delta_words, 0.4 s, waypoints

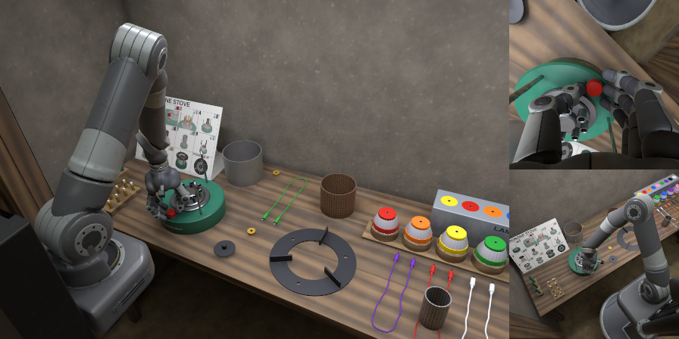R -359 873 1011, -1 100 -2, -99 -2 -12, 29, tips 0 -26 176, 30 22 177, 0 26 178, -30 22 177. Base. Camera 1764, -5 58 81, 100 8 0

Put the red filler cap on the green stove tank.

R left 1 up 16 open 6t500497500i500505501m500502500r500505501
